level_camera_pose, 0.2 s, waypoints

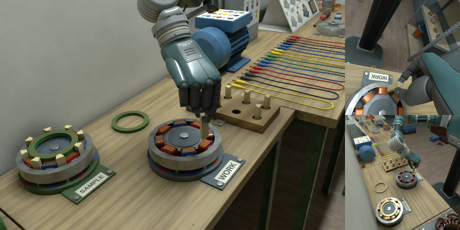R 38 292 485, 2 100 1, 50 0 -86, 0, tips 15 36 124, 16 58 125, 6 45 62, -10 42 56, -22 42 51. Base. Camera 418, -3 51 86, 100 6 0
R509573371502600501550500414000t500500500i500500500m500500500r500500500l500500500 B500500500

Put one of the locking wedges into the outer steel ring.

R508575368501600500547499412000t501511497i501490496r500501499
